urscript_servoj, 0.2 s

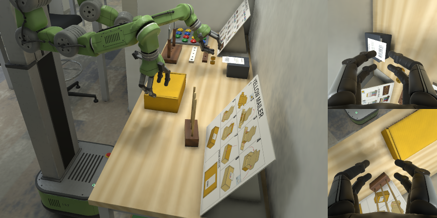R joints 9 -10 92 31 69 -139 -13, 537 -209 1022, 9 23 -97, 45 86 25, 56, tips 19 -36 147, 18 36 147, -18 37 147, -18 -36 147. L joints 11 12 43 53 28 -75 12, 744 302 987, 70 3 -71, -71 -4 -70, 26, tips 19 21 146, 18 -21 146, -18 -21 146, -18 21 146. Torso joints 754. Base. Camera 738 -1127 1583, -15 80 -58, 98 19 2
servoj([0.1632, -0.1827, 1.5976, 0.5448, 1.1969, -2.4329, -0.2242]) # right
rq_move(141) # right
set_thumb([0.019, -0.036, 0.147]) # right
set_index([0.018, 0.036, 0.147]) # right
set_middle([-0.018, 0.037, 0.147]) # right
set_ring([-0.018, -0.036, 0.147]) # right
servoj([0.1962, 0.2121, 0.7441, 0.9289, 0.4878, -1.3149, 0.2117]) # left
rq_move(202) # left
set_thumb([0.019, 0.021, 0.146]) # left
set_index([0.018, -0.021, 0.146]) # left
set_middle([-0.018, -0.021, 0.146]) # left
set_ring([-0.018, 0.021, 0.146]) # left
set_torso([0.754])
set_base([0.000, 0.000, 0.0000])

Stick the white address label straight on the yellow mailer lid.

servoj([0.1636, -0.1854, 1.6011, 0.5444, 1.1991, -2.4353, -0.2228]) # right
set_middle([-0.018, 0.036, 0.147]) # right
servoj([0.2169, 0.2317, 0.6228, 0.9283, 0.4494, -1.0226, 0.0639]) # left
set_base([0.000, 0.000, 0.0001])
